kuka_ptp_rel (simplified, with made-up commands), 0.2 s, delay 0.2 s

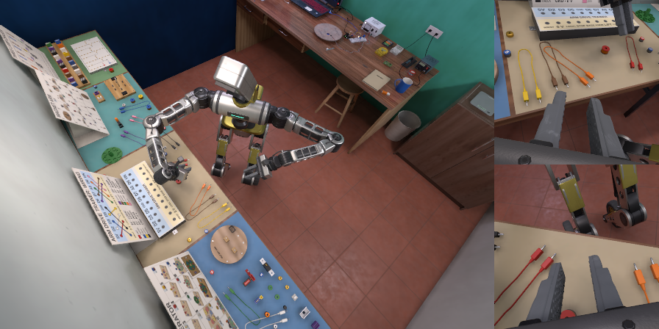R joints 90 37 -91 74 -55 115 -123, 407 -198 144, -66 15 -74, 22 97 0, 28. L joints 95 79 -90 134 -72 36 -16, 383 125 214, 36 -77 -53, -90 -43 0, 24. Torso joints 308. Base. Camera 879 171 1245, -47 -5 -88, -25 97 8

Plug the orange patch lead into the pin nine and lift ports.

R: PTP_REL {A1 0.03, A2 0.19, A3 0.00, A4 0.08, A5 0.04, A6 0.23, A7 -0.05}
L: PTP_REL {A1 0.04, A2 -0.02, A3 0.01, A4 0.06, A5 -0.11, A6 0.01, A7 0.15}
SET_base({forward 11.6, left 0.4, turn_left 1.68})
